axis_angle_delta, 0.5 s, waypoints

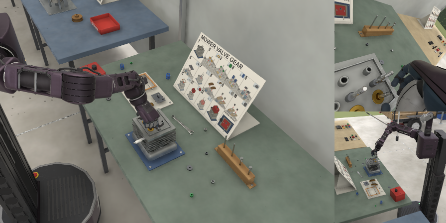R 534 -246 157, -8 9 -99, 62 -78 -12, 19, tips 13 17 91, 14 62 92, 5 37 60, -9 34 52, -18 33 47. Base. Camera 361 -1092 1080, 20 68 -70, 96 -27 1

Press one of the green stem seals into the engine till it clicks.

position: 0.0 0.0 2.1; rotation: -0.01 1.00 0.04 0.1; gripper: 1.9; thumb: 0.1 0.0 0.0; index: 0.0 0.0 0.0; middle: 0.0 0.0 0.3; ring: 0.0 0.0 0.2; little: 0.1 0.0 0.3
base: 0.0 0.0 0.0
